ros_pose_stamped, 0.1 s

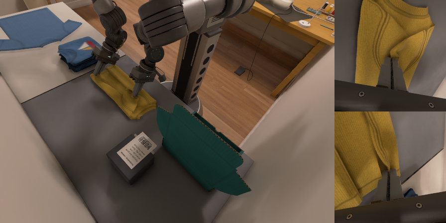R 541 -67 21, 67 5 -74, 74 6 67, 2. L 461 151 28, 49 4 -87, 87 7 50, 2. Base. Camera 718 593 625, -43 -38 -82, -77 64 10
right_pose: {position: {x: 0.5405, y: -0.0674, z: 0.0208}, orientation: {x: 0.635, y: 0.684, z: 0.263, w: 0.244}}
right_gripper: {position: 0.0025}
left_pose: {position: {x: 0.4609, y: 0.1513, z: 0.0278}, orientation: {x: 0.656, y: 0.710, z: 0.188, w: 0.174}}
left_gripper: {position: 0.0018}
base: {forward: 0.0000, left: 0.0000, turn_left: 0.000}

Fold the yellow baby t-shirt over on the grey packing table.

right_pose: {position: {x: 0.5383, y: -0.0674, z: 0.0206}, orientation: {x: 0.635, y: 0.684, z: 0.263, w: 0.245}}
right_gripper: {position: 0.0000}
left_pose: {position: {x: 0.4590, y: 0.1508, z: 0.0276}, orientation: {x: 0.656, y: 0.710, z: 0.189, w: 0.174}}
left_gripper: {position: 0.0000}
